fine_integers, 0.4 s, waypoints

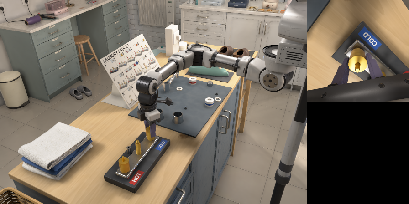R 643 332 91, 0 0 -100, -86 52 0, 38. Base. Camera 106 1108 838, 46 -70 -54, -85 -52 -5
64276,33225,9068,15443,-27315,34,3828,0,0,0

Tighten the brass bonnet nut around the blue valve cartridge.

64284,33221,9077,8900,-30085,19,2841,-11,4,-1
